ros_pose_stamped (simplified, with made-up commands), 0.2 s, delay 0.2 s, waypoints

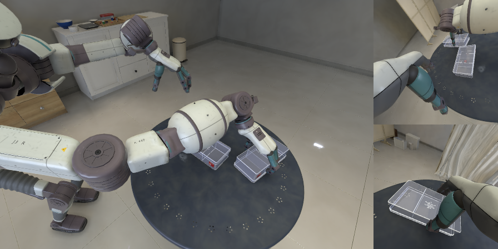R 1084 -73 720, 15 11 -98, 59 -80 0, 92, tips 21 2 154, 30 114 155, 6 115 155. L 720 163 893, 0 0 -100, -100 0 0, 119, tips 22 14 152, 30 -130 154, 6 -130 154. Camera 813 -525 1285, -3 75 -66, 100 3 -1
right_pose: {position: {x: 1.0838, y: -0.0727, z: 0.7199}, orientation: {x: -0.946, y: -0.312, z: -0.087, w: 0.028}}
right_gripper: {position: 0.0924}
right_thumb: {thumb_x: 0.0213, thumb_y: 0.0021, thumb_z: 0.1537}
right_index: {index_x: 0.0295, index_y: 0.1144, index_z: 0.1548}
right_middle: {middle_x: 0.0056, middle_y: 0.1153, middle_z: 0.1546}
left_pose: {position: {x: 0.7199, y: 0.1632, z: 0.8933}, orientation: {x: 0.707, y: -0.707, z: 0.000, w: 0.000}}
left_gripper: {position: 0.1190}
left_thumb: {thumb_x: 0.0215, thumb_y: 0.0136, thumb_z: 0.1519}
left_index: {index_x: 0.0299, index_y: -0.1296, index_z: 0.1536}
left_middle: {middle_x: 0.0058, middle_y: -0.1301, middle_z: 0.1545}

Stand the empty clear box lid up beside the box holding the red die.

right_pose: {position: {x: 1.0643, y: -0.0936, z: 0.7799}, orientation: {x: -0.938, y: -0.311, z: -0.120, w: 0.094}}
right_gripper: {position: 0.0778}
right_thumb: {thumb_x: 0.0218, thumb_y: 0.0254, thumb_z: 0.1538}
right_index: {index_x: 0.0290, index_y: 0.0978, index_z: 0.1557}
right_middle: {middle_x: 0.0058, middle_y: 0.1067, middle_z: 0.1545}
left_pose: {position: {x: 0.7505, y: 0.1439, z: 0.9033}, orientation: {x: 0.724, y: -0.682, z: 0.039, w: 0.096}}
